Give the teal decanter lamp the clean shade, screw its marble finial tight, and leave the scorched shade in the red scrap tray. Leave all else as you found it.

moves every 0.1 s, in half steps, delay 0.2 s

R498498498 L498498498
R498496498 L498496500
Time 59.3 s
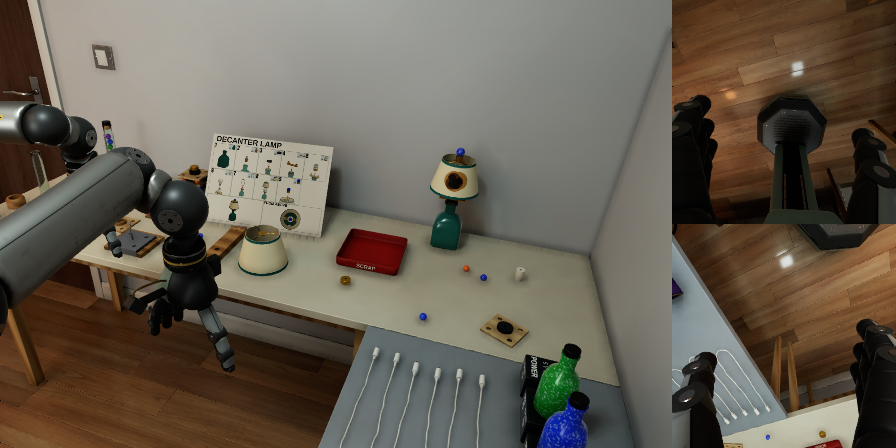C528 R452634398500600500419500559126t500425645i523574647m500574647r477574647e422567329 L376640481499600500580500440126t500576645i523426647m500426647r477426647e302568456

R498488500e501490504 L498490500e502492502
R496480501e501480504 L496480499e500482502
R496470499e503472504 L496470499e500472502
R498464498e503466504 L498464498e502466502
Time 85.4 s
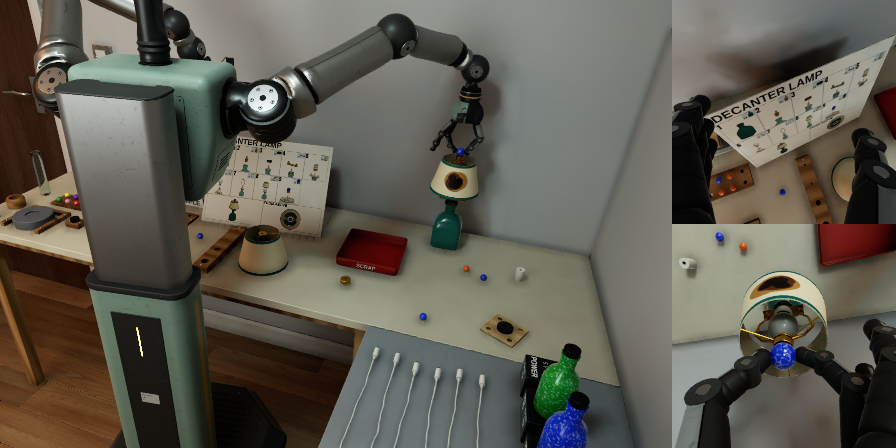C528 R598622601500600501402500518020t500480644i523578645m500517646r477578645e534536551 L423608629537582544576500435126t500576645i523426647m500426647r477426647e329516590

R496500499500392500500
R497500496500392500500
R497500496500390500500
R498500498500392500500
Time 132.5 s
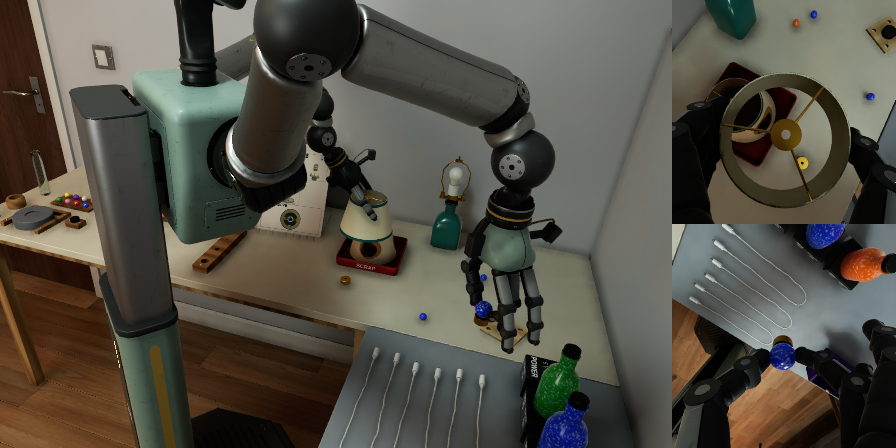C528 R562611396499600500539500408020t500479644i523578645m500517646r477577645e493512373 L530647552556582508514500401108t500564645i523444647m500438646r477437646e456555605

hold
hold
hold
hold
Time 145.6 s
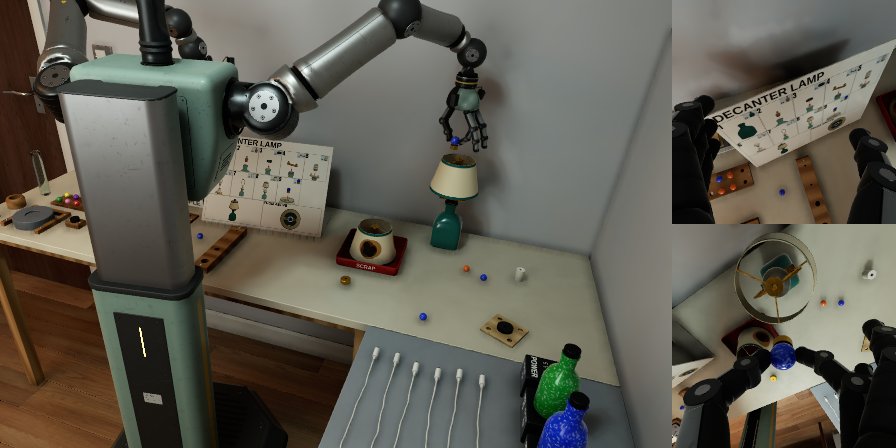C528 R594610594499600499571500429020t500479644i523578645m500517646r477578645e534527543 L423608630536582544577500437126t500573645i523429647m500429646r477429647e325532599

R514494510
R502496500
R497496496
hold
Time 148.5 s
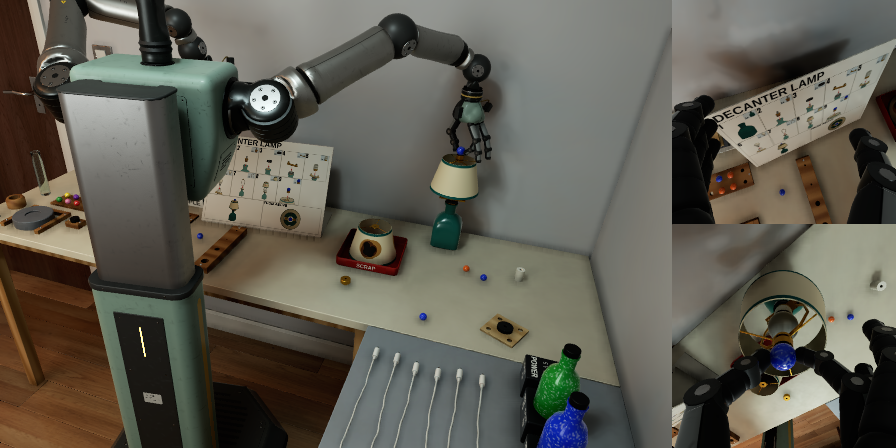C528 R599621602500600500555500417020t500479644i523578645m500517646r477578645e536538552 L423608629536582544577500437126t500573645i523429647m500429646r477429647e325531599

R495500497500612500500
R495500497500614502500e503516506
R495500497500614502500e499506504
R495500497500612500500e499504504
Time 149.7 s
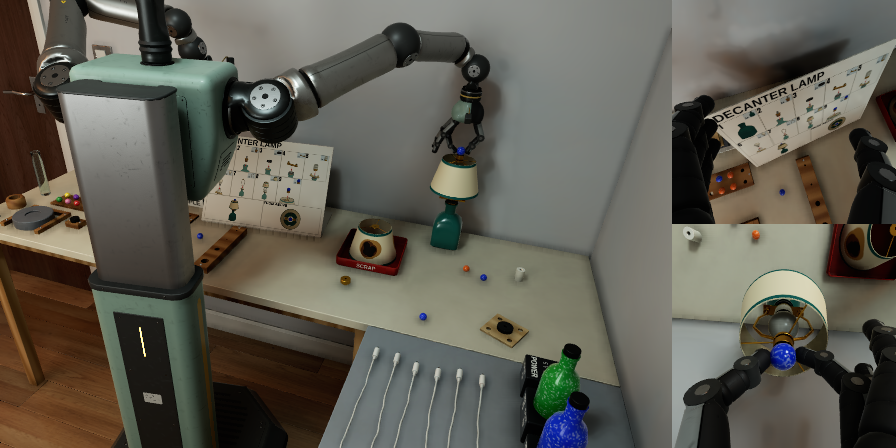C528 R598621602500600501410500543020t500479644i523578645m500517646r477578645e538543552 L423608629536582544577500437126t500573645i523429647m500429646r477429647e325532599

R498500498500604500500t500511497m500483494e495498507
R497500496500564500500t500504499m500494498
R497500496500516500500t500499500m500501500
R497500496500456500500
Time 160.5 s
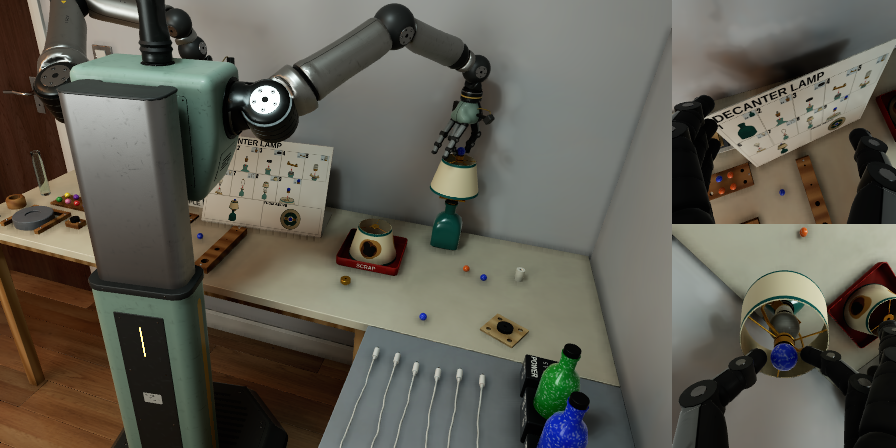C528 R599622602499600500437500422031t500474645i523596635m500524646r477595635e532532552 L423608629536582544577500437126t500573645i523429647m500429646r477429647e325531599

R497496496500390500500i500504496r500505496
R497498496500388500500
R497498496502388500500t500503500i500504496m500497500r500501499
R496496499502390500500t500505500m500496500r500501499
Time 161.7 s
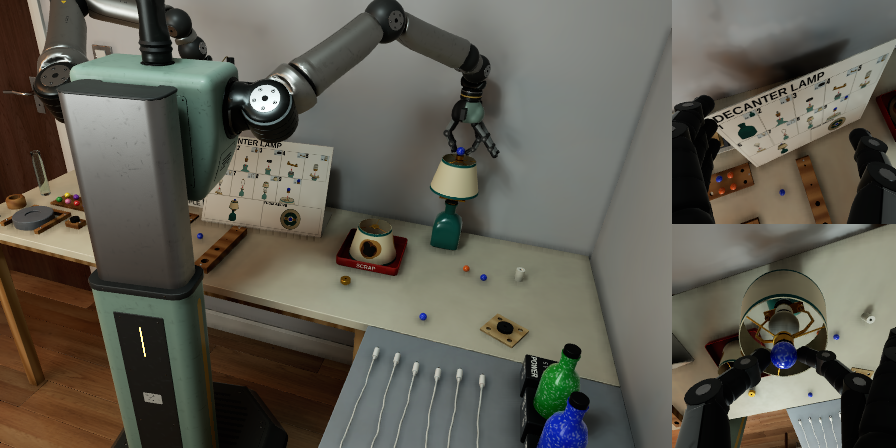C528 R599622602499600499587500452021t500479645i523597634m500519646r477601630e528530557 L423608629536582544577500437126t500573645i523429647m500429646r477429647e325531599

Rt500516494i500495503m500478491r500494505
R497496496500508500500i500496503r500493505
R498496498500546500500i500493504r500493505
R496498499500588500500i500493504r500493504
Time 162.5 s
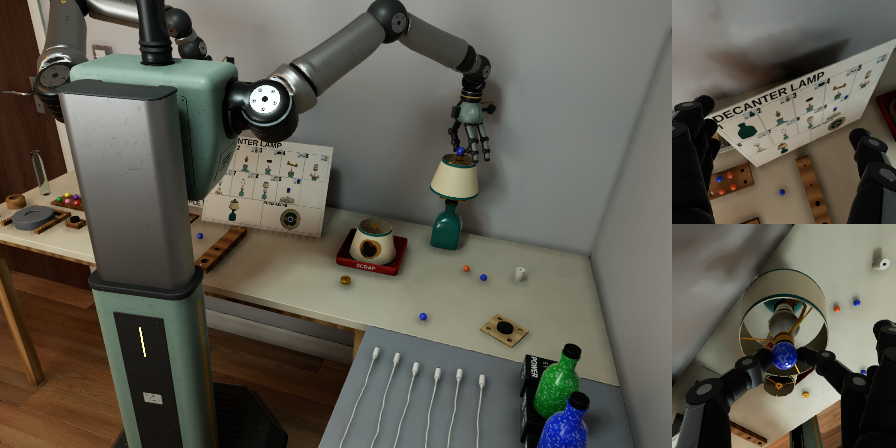C528 R598622602499600500530500405020t500481644i523585642m500518646r477585641e529530554 L423608629536582544577500437126t500573645i523429647m500429646r477429647e325531599

R498498498500610500500
R498498498500610500500i500498501r500497501
R498498498500610500500e516522497
R498498498500612500500
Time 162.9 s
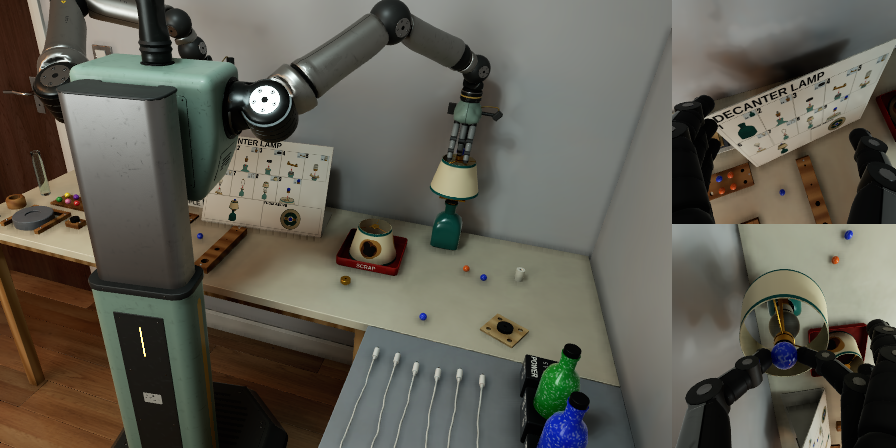C528 R599622602499600501450500414020t500481644i523581644m500518646r477579644e531531552 L423608629536582544577500437126t500573645i523429647m500429646r477429647e325531599

R497498496500610500500
R497498496498610500500
R498498498498610500500
R498498498500612500500
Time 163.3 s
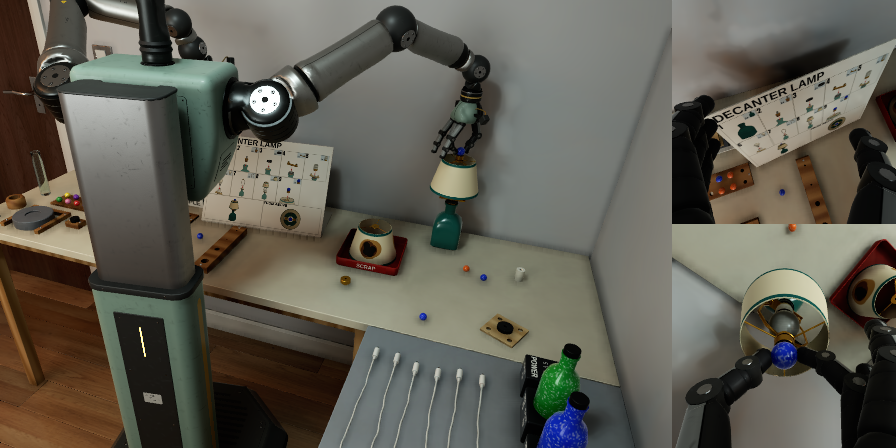C528 R598622602500600501402500479020t500481644i523579645m500518646r477579645e534535551 L423608629536582544577500437126t500573645i523429647m500429646r477429647e325532599

R497498496500610500500
R497498496500610500500
R497498496500610500500
R497498496500602500500t500511496i500499500m500483493r500499500
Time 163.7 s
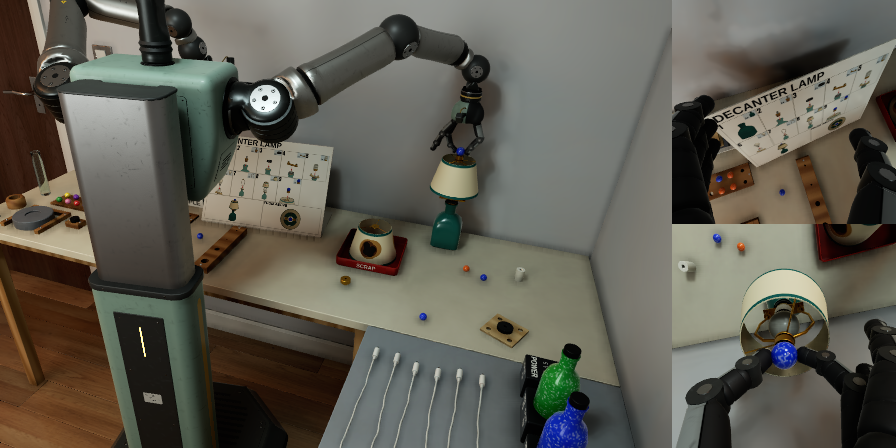C528 R599622602500600501420500559020t500481644i523579645m500518646r477579645e537539551 L423608629536582544577500437126t500573645i523429647m500429646r477429647e325532599

R497498496500564500500t500504499m500494498
R497498496500514500500t500499500i500501500m500501500r500501500
R497498496500456500500i500501500r500501500
R498498498500412500500t500499500
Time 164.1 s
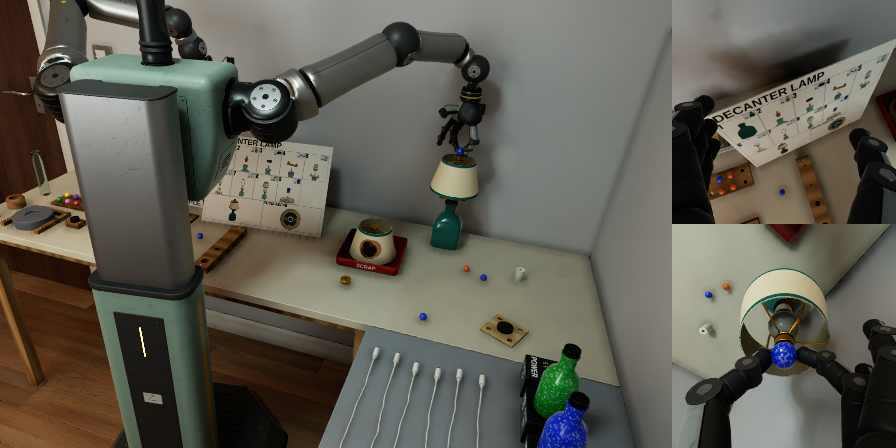C528 R599622602501600500455500589022t500480644i523579645m500520646r477578645e537542552 L423608629536582544577500437126t500573645i523429647m500429646r477429647e325532599

R496498499500392500500t500499500m500500499
R495496497500386500500t500497500m500502500
R495496497502390498500t500496500m500503500
R495496497502390498500
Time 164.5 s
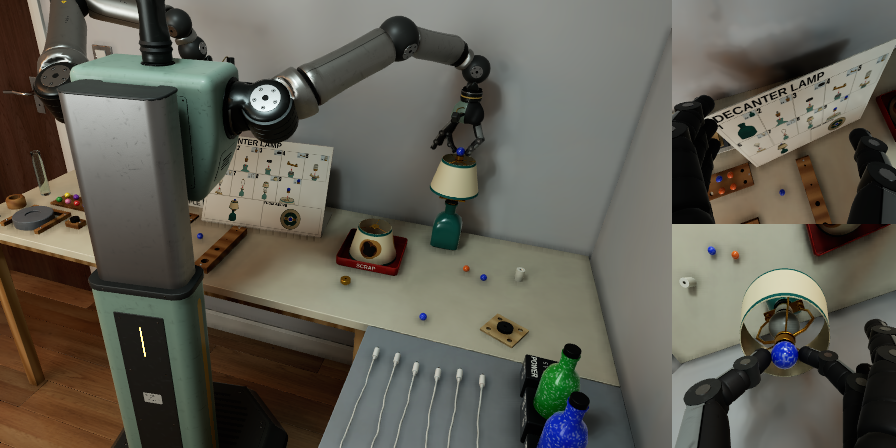C528 R599622602500600500406500535025t500478645i523580645m500521646r477579645e536538551 L423608629536582544577500437126t500573645i523429647m500429646r477429647e325532599

R497496496500390500500i500506496r500507497
R498496498500388500500i500513493r500514492
R498496498502390500500t500499500i500514492r500516490
R495498497502388500500i500513491r500515489
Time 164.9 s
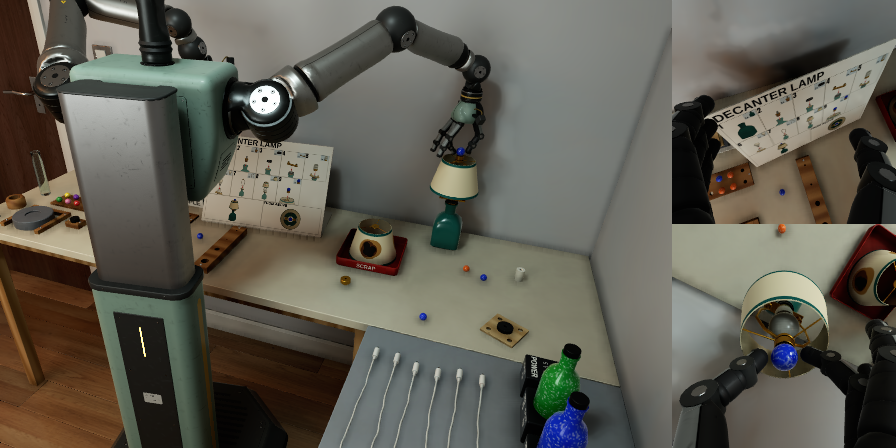C528 R599622602500600500411500455030t500475645i523585642m500523646r477585642e533533551 L423608629536582544577500437126t500573645i523429647m500429646r477429647e325532599

R495496497500388500500t500499500r500512491
R498496498500392498500i500505496
R498498498502392500500
R498498498502390500500t500501500i500509493r500502498
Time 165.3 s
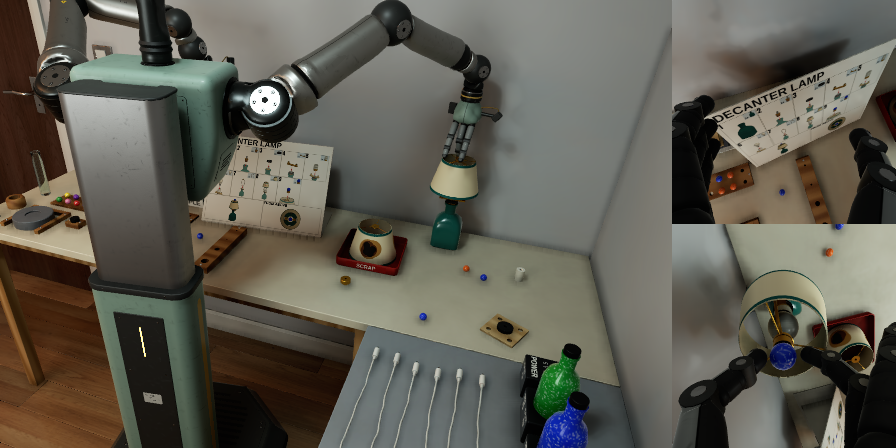C528 R599622602499600500474500403031t500474645i523594637m500524646r477601631e530530553 L423608629536582544577500437126t500573645i523429647m500429646r477429647e325532599

R498498498500388500500t500504500m500496500
R496496499500390500500
R495496497502390500500t500504501m500496501
R497496496502396500500t500504500m500496500
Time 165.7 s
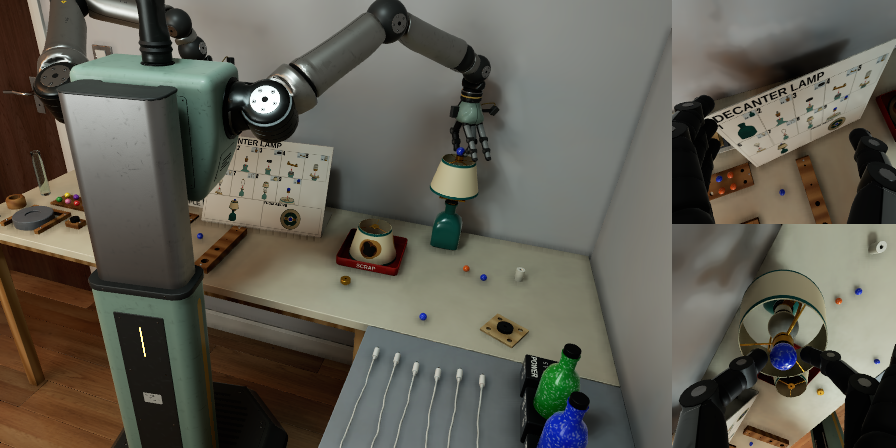C528 R599622602499600499554500416027t500477645i523602630m500521646r477602629e529530555 L423608629536582544577500437126t500573645i523429647m500429646r477429647e325532599

R497498496500436500500t500504500m500496500
R498498498500478500500t500505498i500499501m500492497r500498502
Rt500511496i500495504m500484494r500495504
Rt500515494i500494505m500477490r500494505
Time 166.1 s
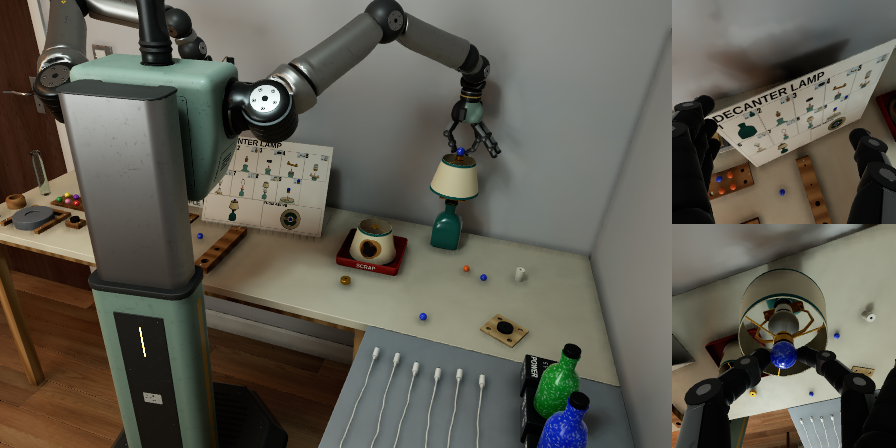C528 R598622602500600499588500452022t500479645i523602629m500519647r477602629e528530557 L423608629536582544577500437126t500573645i523429647m500429646r477429647e325531599

Ri500494505m500478491r500494505
Rt500516494i500494505m500477490r500494505
R498496498500524500500i500494505r500494505
R496498499500570500500i500493505r500493505
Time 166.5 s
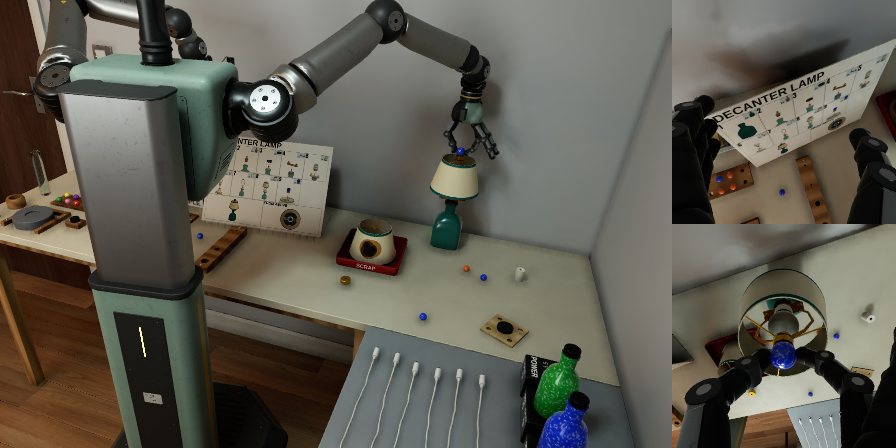C528 R599622602500600499587500451020t500480644i523596635m500518646r477596635e528530557 L423608629536582544577500437126t500573645i523429647m500429646r477429647e325532599

R496498499500600500500i500494504r500493504
R496498499500608500500r500493504
R498498498500610500500i500496502r500493504
R498498498500612498500i500496502r500493504
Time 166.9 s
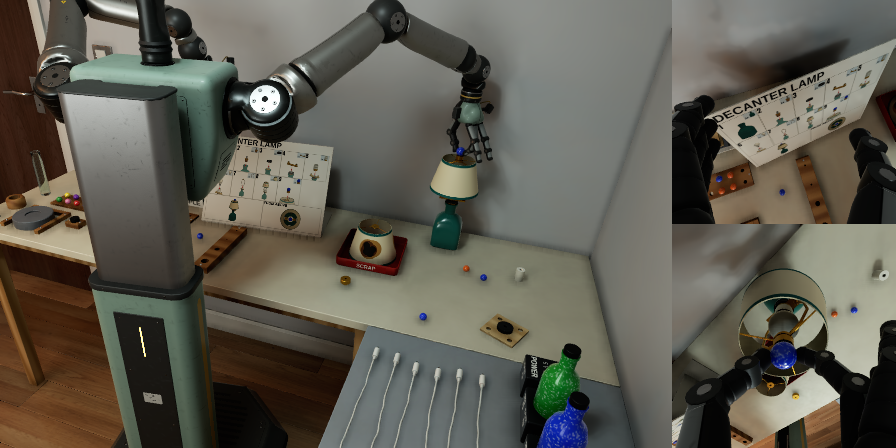C528 R598622602499600500530500405020t500480644i523588640m500518646r477587641e529530554 L423608629536582544577500437126t500573645i523429647m500429646r477429647e325531599

R498498498500610498500i500496502r500493504
R496498499500612500500i500495503e517518493
R498498498500612500500
R498498498500610500500
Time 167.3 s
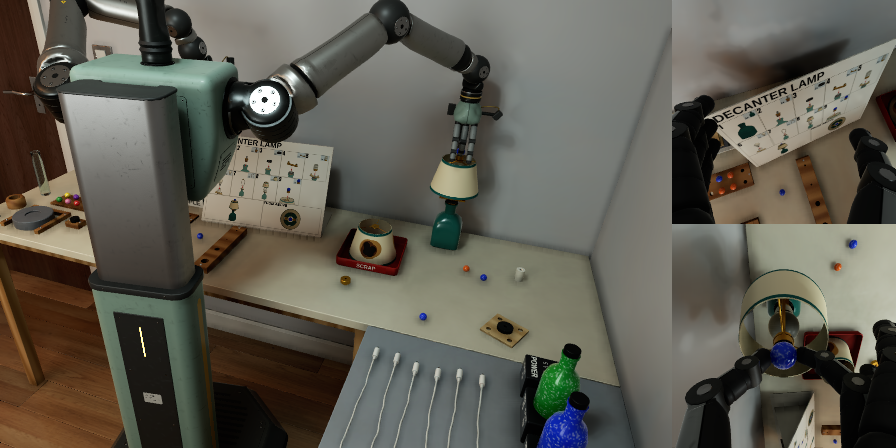C528 R598622602499600501449500414020t500480644i523583643m500518646r477580645e531531552 L423608629536582544577500437126t500573645i523429647m500429646r477429647e325532599

R498498498500608500500
R498498498500612500500
R500498498500610500500
R497498496498608500500
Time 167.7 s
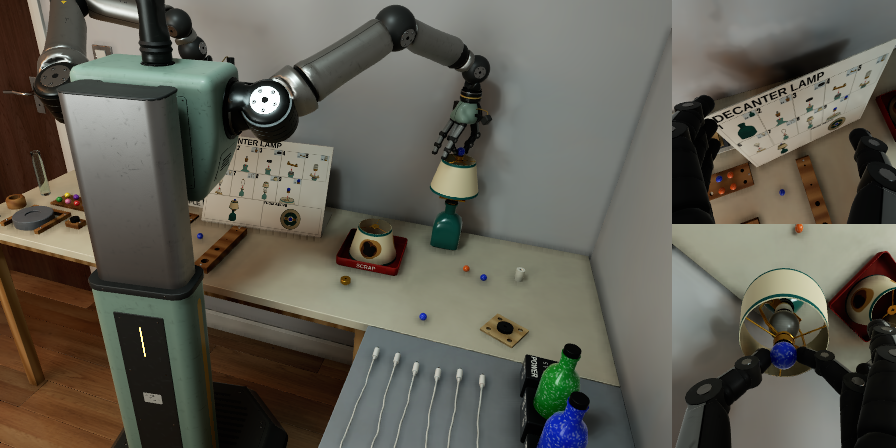C528 R598622602500600501404500470020t500480644i523581644m500518646r477579645e534534551 L423608629536582544577500437126t500573645i523429647m500429646r477429647e325532599

R497498496498610500500
R500498498500610500500
R499498496500612500500
R497498496500610500500
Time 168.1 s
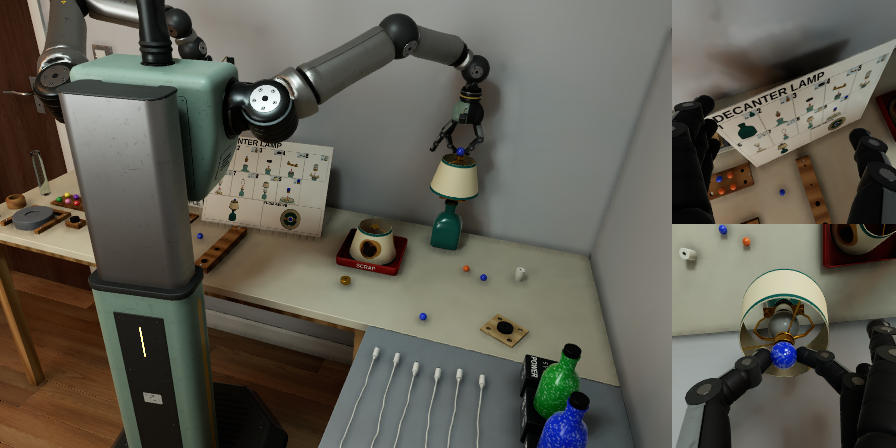C528 R599622602500600500414500550020t500480644i523581644m500518646r477579645e536539552 L423608629536582544577500437126t500573645i523429647m500429646r477429647e325532599

R497498496500584500500t500508497m500488496
R497498496500540500500t500501500m500499500
R495498497500484500500t500499500m500501500
R495498497500430500500t500499500
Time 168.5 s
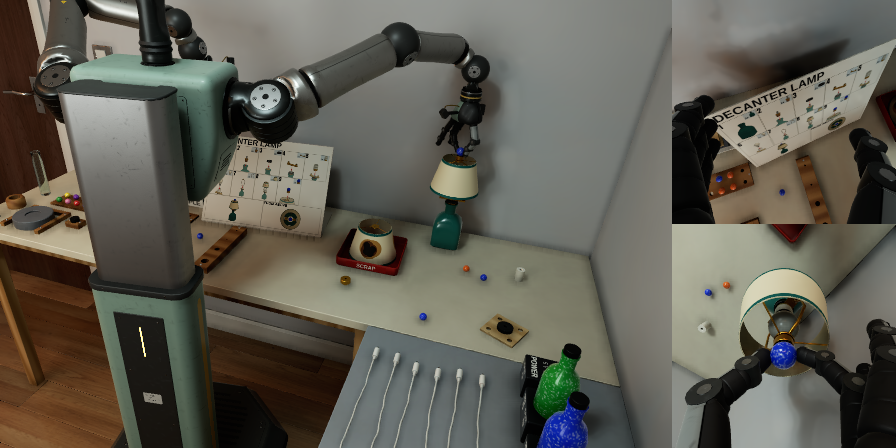C528 R599622602501600500457500590021t500480645i523581644m500519646r477579645e537543553 L423608629536582544577500437126t500573645i523429647m500429646r477429647e325532599

R497498496500398500500t500499500m500500499
R498498498502390500500t500499500m500500499
R496496499502390500500t500496500m500503500
R495496497500390498500m500503500
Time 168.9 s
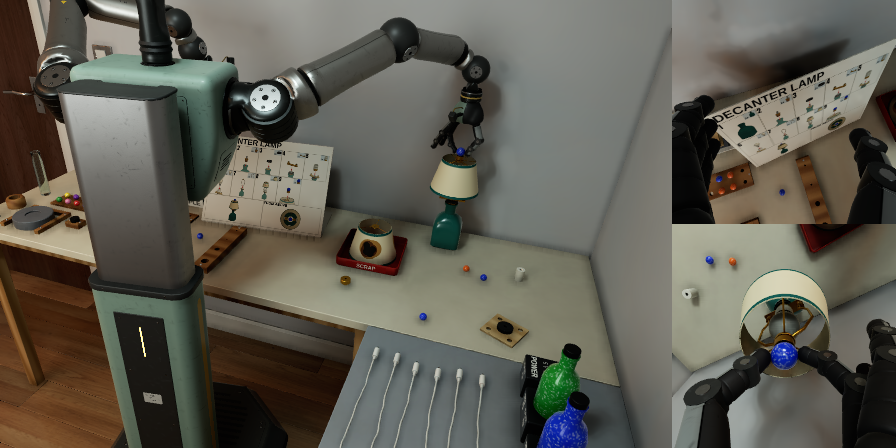C528 R599622602500600501407500536025t500478645i523581644m500521646r477579645e536538551 L423608629536582544577500437126t500573645i523429647m500429646r477429647e325532599

R497496496500388498500i500501499r500502499
R497496496502390500500i500511493r500512493
R496496499502388500500i500513492r500517489
R496496499500390500500i500513491m500501501r500517489
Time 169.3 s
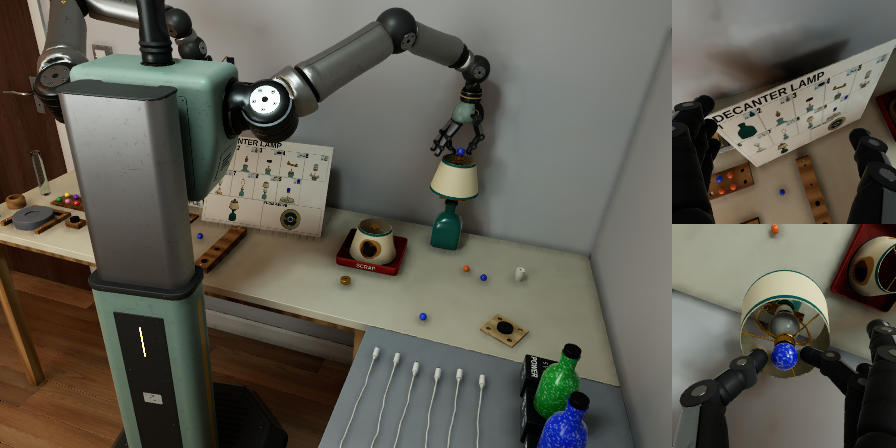C528 R599622602500600500407500464031t500475645i523583643m500523646r477582644e534534551 L423608629536582544577500437126t500573645i523429647m500429646r477429647e325532599

R497496496500388500500i500512491r500513491
R497498496502390500500t500499500i500509493r500508493
R498498498502390500500i500507494r500505496
R496496499500390500500
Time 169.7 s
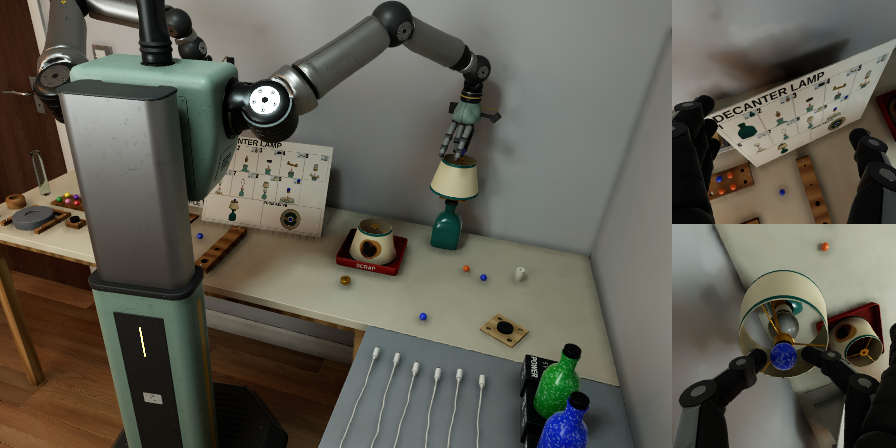C528 R599622602499600500464500407032t500474645i523599632m500524647r477600631e531531552 L423608629536582544577500437126t500573645i523429647m500429646r477429647e325532599

R495498497500390500500t500504500m500496500
R498496498502392500500t500505500m500494500r500502498
R498498498502390500500
R498498498502392500500t500505500m500495500
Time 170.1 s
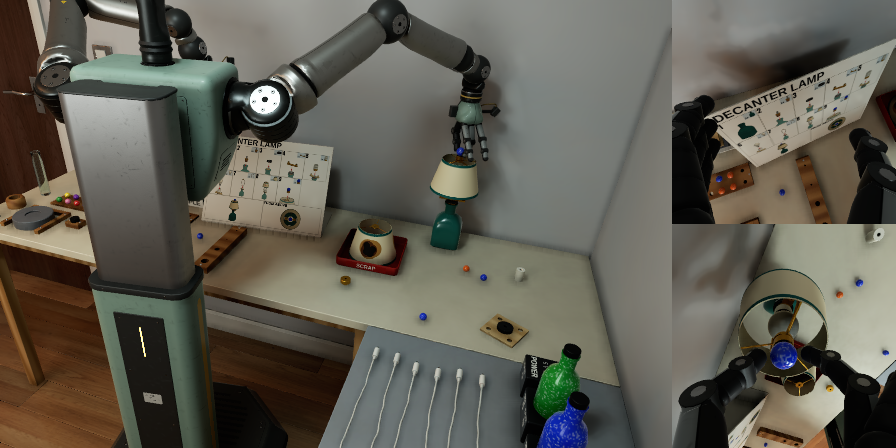C528 R599622602499600499545500411028t500476645i523602629m500522647r477602630e529530555 L423608629536582544577500437126t500573645i523429647m500429646r477429647e325532599

R497498496500414500500t500502500m500495499
R498496498500460500500t500508497i500498502m500487495r500499500
Rt500513495i500495504m500479491r500497503
R495496497502500500500t500515494i500494505m500476489r500494505
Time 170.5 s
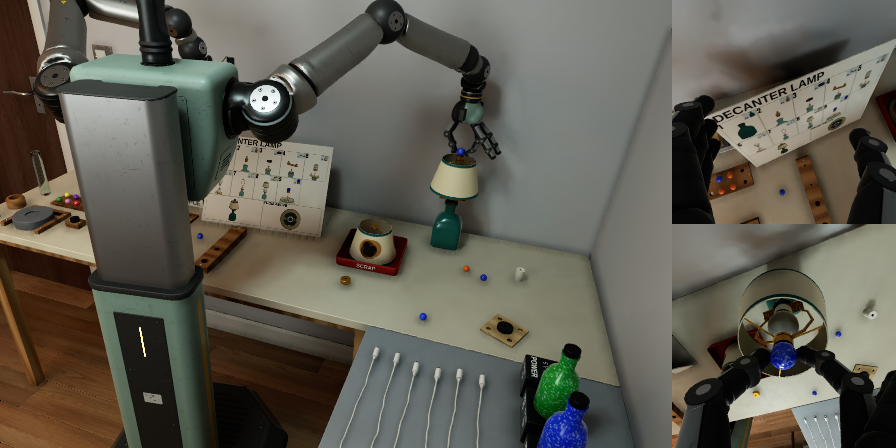C528 R599622602499600499587500451021t500479645i523601630m500518647r477599633e528531557 L423608629536582544577500437126t500573645i523429647m500429646r477429647e325532599

R495496497t500516494i500494505r500494504
Ri500494505r500494504
R498496498500526500500i500493505r500495503
R498496498500570500500i500493504r500493504
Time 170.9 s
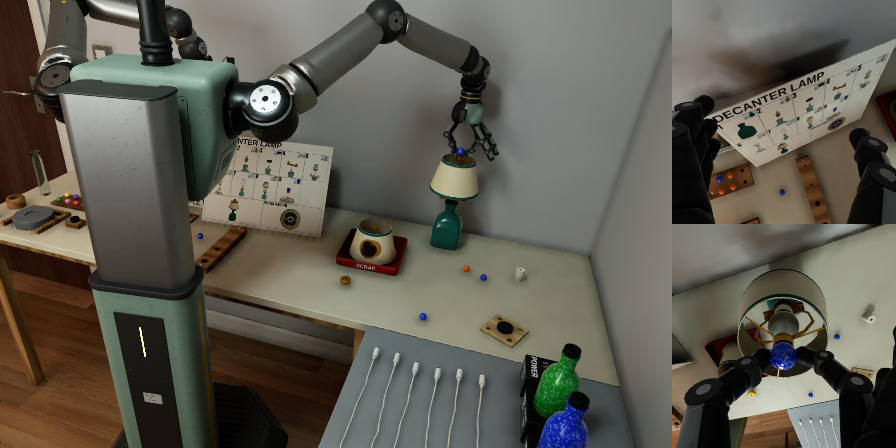C528 R598622602500600500587500451020t500480644i523595635m500517646r477592638e528530557 L423608629536582544577500437126t500573645i523429647m500429646r477429647e325532599

R496496499500600500500i500493504r500493504
R496496499500610500500i500493504r500493504
R496498499500610500500i500493504r500493504
R496498499500612500500
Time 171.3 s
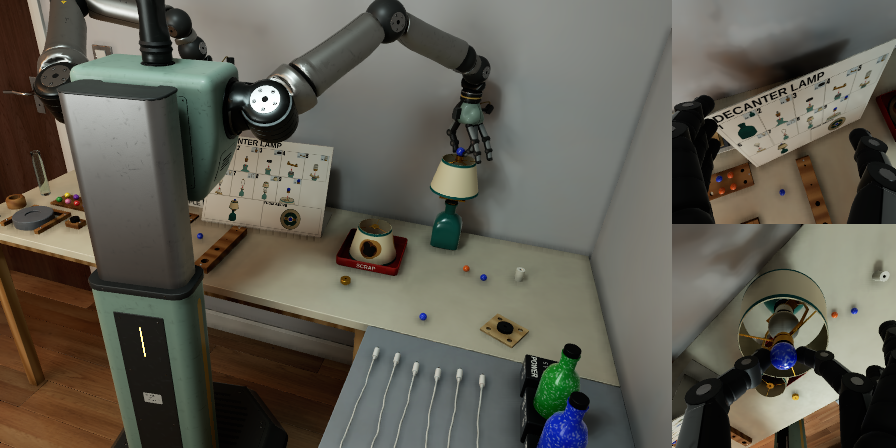C528 R598622602499600500541500409020t500480644i523587640m500518646r477585642e529530554 L423608629536582544577500437126t500573645i523429647m500429646r477429647e325532599

R496496499500612500500i500494503r500496502
R498496498500608500500i500494503
R498498498500610500500
R498496498498608500500r500498500
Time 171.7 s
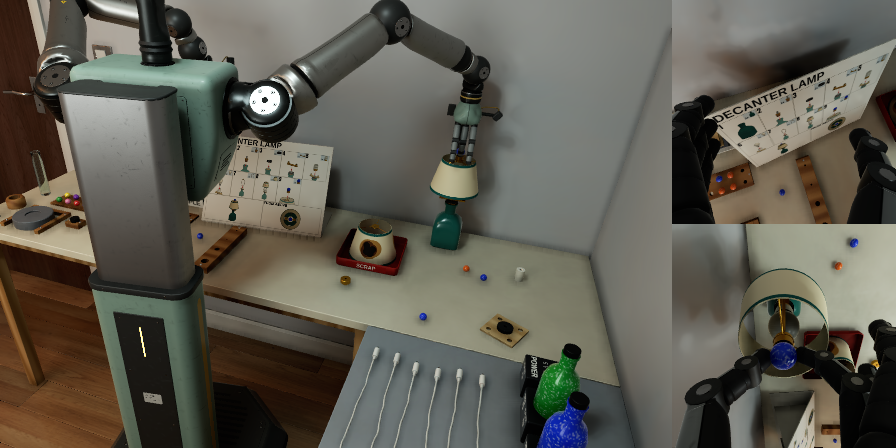C528 R598622602499600501459500409020t500480644i523580644m500518646r477580645e531530552 L423608629536582544577500437126t500573645i523429647m500429646r477429647e325532599

R498496498498612500500
R498498498500610500500
R498496498500612500500e515528505
R498496498500610500500
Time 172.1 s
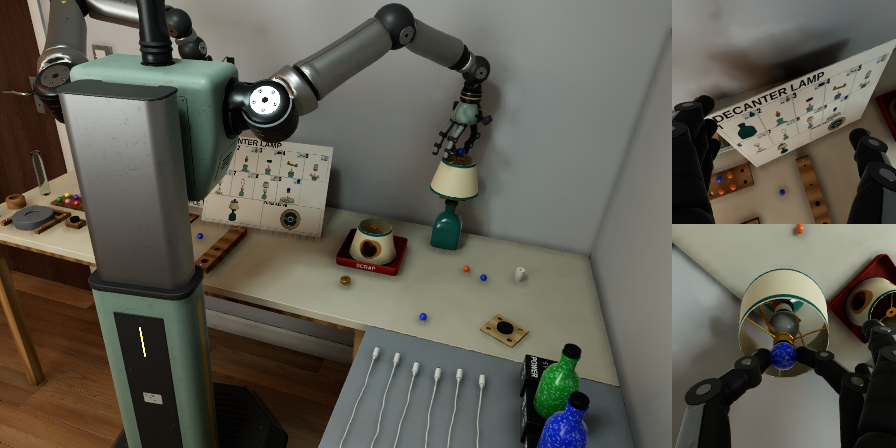C528 R598622602500600501405500469020t500480644i523578645m500518646r477577645e534533551 L423608629536582544577500437126t500573645i523429647m500429646r477429647e325532599

R498498498500610500500
R497496496498610500500
R497496496498612500500
R499498496500610500500
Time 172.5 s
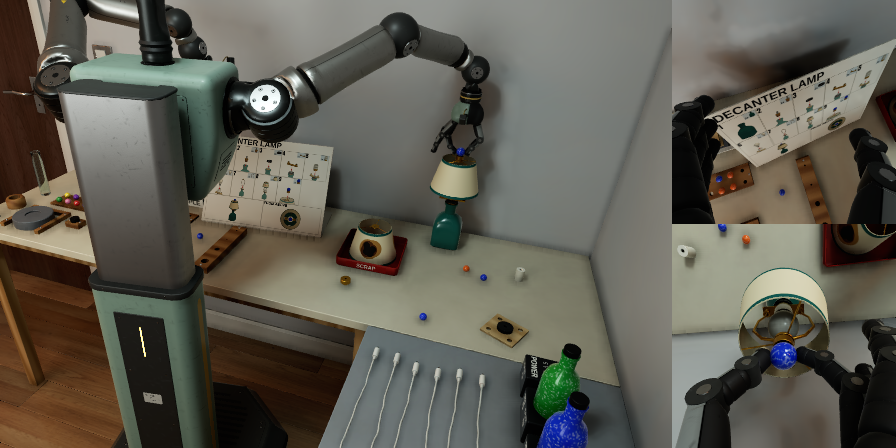C528 R599622602500600501413500549020t500480644i523578645m500518646r477578645e536538551 L423608629536582544577500437126t500573645i523429647m500429646r477429647e325531599

R497498496500584500500t500508498m500488496
R497498496500538500500t500499500m500499500
R495496497500484500500m500501500
R495496497500430500500t500499500
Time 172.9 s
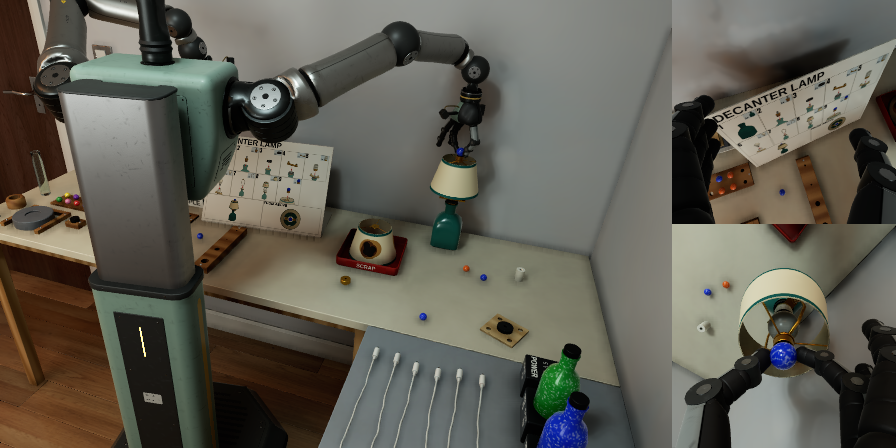C528 R599622602501600500455500590021t500479645i523578645m500518647r477578645e537542553 L423608629536582544577500437126t500573645i523429647m500429646r477429647e325531599

R497498496500400500500t500499500m500500499
R497496496500390500500t500499500i500502499m500501500r500502499
R495496497502388500500t500495500i500503499m500504500r500503499
R495496497502388500500t500496500m500505500
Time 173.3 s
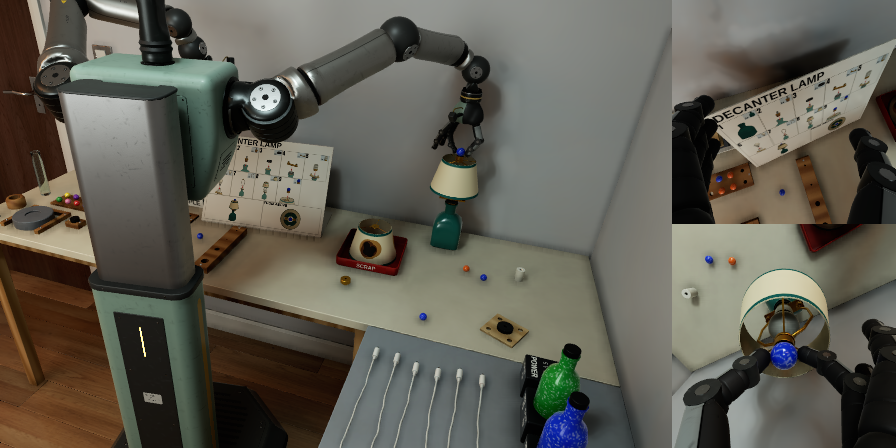C528 R599622602500600500411500545025t500478645i523578645m500520647r477578645e536538552 L423608629536582544577500437126t500573645i523429647m500429646r477429647e325531599

R497496496502388498500t500498500i500505498m500504500r500505498
R497496496500388498500t500499500i500513493m500502500r500512493
R498496498500390500500i500514492r500514492
R496496499500390500500i500512492r500513491
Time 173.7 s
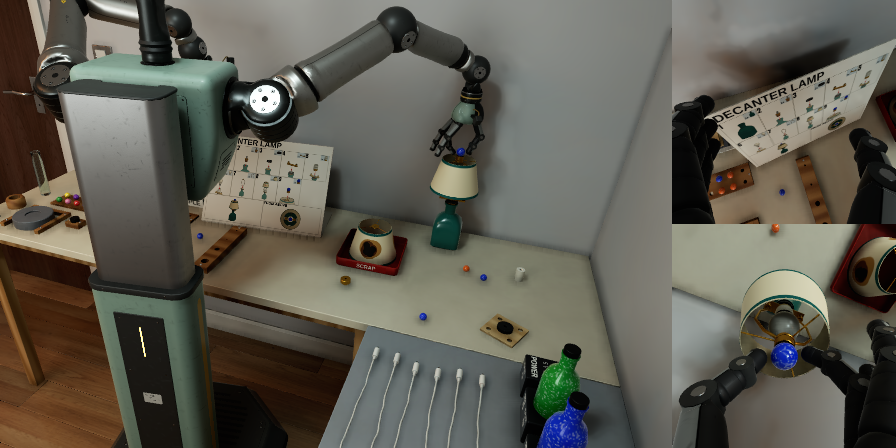C528 R599622602500600500407500463032t500475645i523584642m500525647r477584642e534533551 L423608629536582544577500437126t500573645i523429647m500429646r477429647e325531599

R496498499502392500500i500507495r500511493
R497496496502392500500i500504497r500509493
R497496496500390500500i500505496
R495496497500390500500
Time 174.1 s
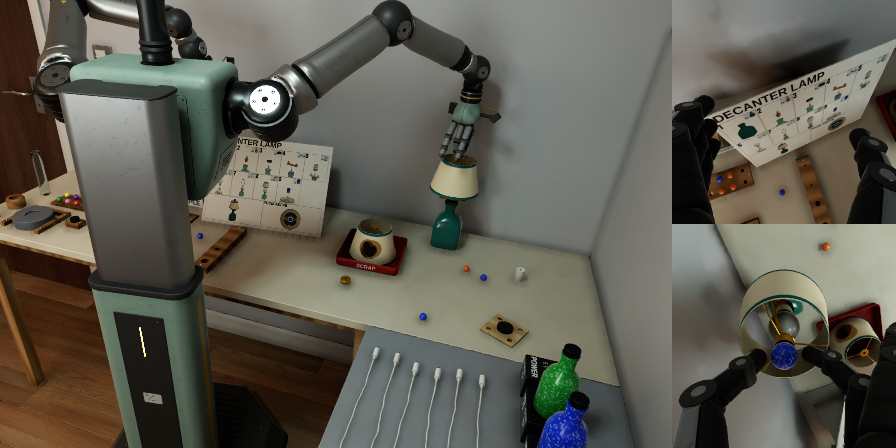C528 R599622602499600500464500407032t500474645i523596635m500525647r477599632e531530552 L423608629536582544577500437126t500573645i523429647m500429646r477429647e325531599

R498498498502390500500t500503500i500506495m500496500
R498498498502390500500t500505500m500495500r500501499
R498498498502392500500m500495500
R498496498500392500500t500505500m500495500
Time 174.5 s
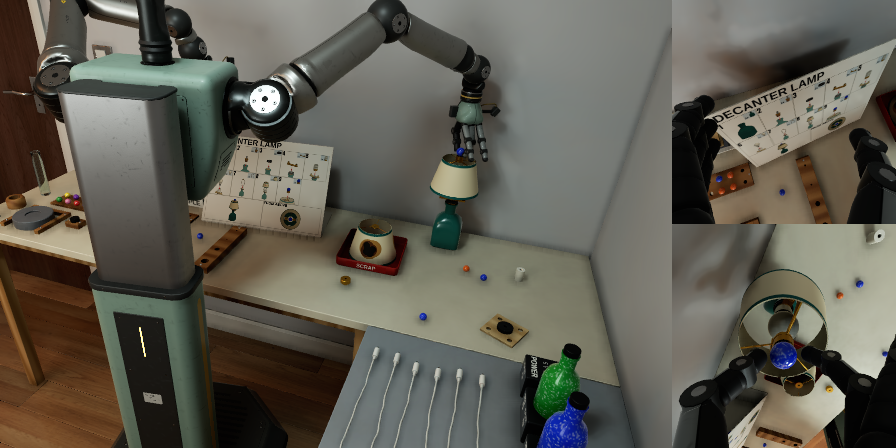C528 R599622602499600499545500411028t500476645i523601631m500522647r477602630e529530555 L423608629536582544577500437126t500573645i523429647m500429646r477429647e325531599

R497496496500416500500t500501500i500501499m500497500
R495498497500460500500t500507498i500499501m500489496r500497502
R495498497502490500500t500512495i500496503m500481492r500494505
Rt500516494i500493506m500477490r500494505
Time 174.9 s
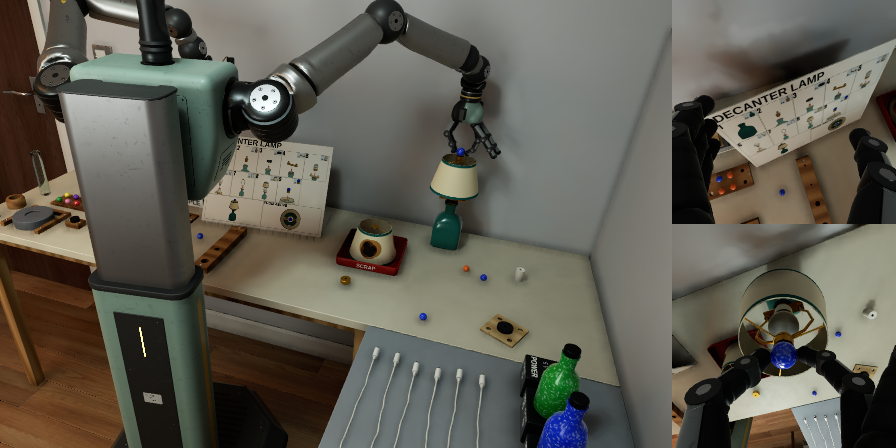C528 R599622602500600499587500451023t500479645i523601630m500519647r477602630e528530557 L423608629536582544577500437126t500573645i523429647m500429646r477429647e325531599

R498496498t500515494i500493506r500494505
R498496498500526500500t500515494i500494505m500477490r500494505
R498498498500570500500i500494505r500493505
R496498499500600500500r500493504
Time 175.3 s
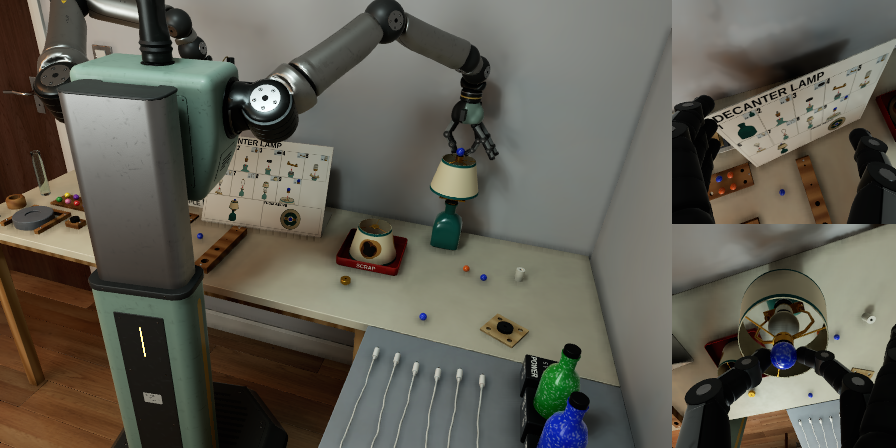C528 R599622602499600500579500439020t500480644i523594637m500518646r477594636e528530557 L423608629536582544577500437126t500573645i523429647m500429646r477429647e325531599

R496498499500608500500i500496502r500493504
R498498498500612500500i500497502r500493504
R498498498500612500500i500496502r500493504
R498498498500612500500i500495503r500493504
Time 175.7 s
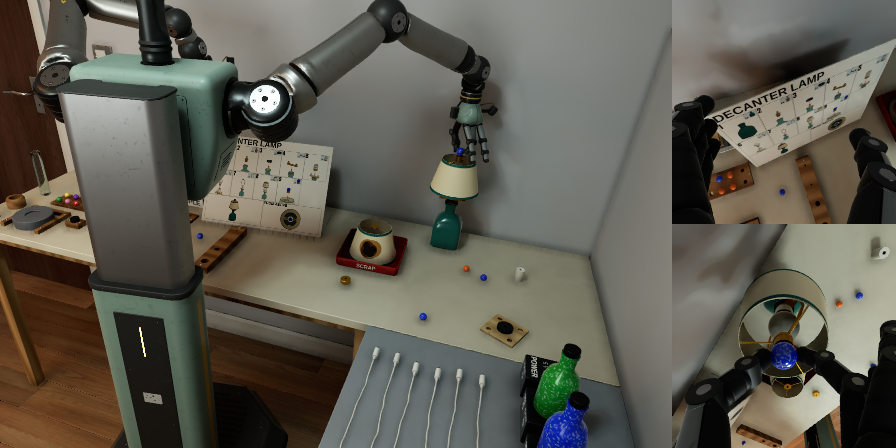C528 R598622602499600500509500400020t500480644i523589640m500518646r477586641e529529554 L423608629536582544577500437126t500573645i523429647m500429646r477429647e325531599

R498498498500610500500i500496502r500493503
R498498498500608500500i500496502e516520497
R498498498500612500500
R498498498498610500500i500496502
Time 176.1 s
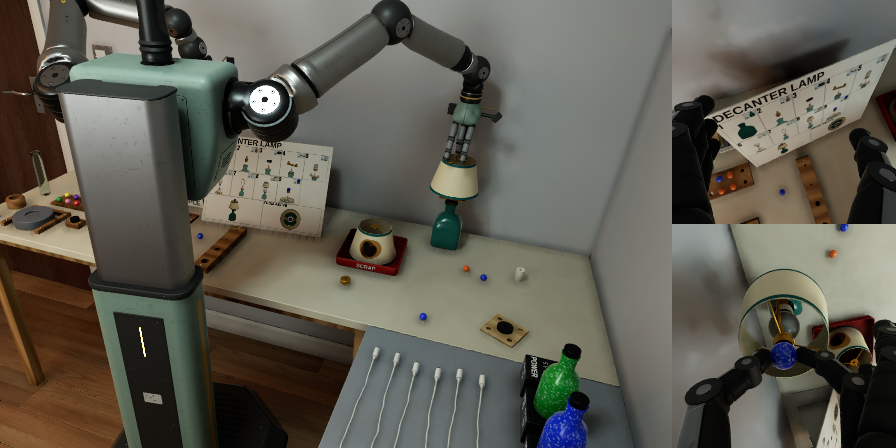C528 R598622602499600501433500426020t500480644i523584643m500518646r477578645e532531551 L423608629536582544577500437126t500573645i523429647m500429646r477429647e325531599

R498498498498610500500
R498498498500612500500
R497498496500612500500
R497498496500612500500i500498501
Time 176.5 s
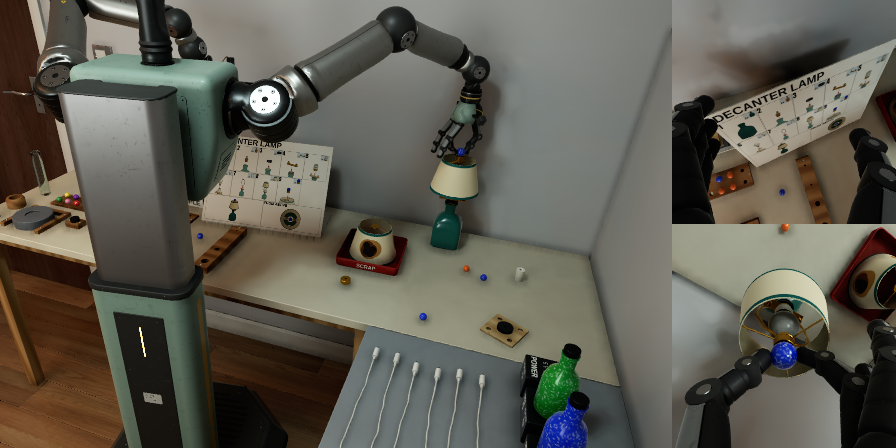C528 R598622602500600501401500490020t500480644i523581644m500518646r477578645e535535551 L423608629536582544577500437126t500573645i523429647m500429646r477429647e325531599

R499498496500612500500
R497498496500586500500t500508498i500499500m500488496
R497498496498540500500t500499500i500501500m500499500
R498498498500494500500m500501500
